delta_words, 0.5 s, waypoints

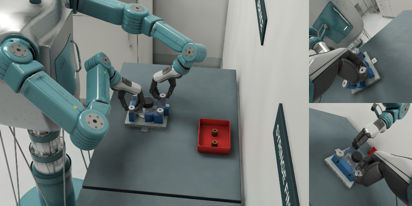R -81 989 1272, 1 100 0, 100 -1 6, 17, tips 14 31 124, 24 62 125, 6 62 125. L 34 990 1346, -1 100 -1, 100 1 -2, 17, tips 17 -30 124, 24 -62 126, 6 -61 125. Base. Camera 1062, 0 61 80, 100 0 0

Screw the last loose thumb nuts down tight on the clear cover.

R right 1 tipaway 0 close 15t502511497i499495499m500495498 L right 1 tipaway 1 close 15t498492498i498508498m500505498 B500500500
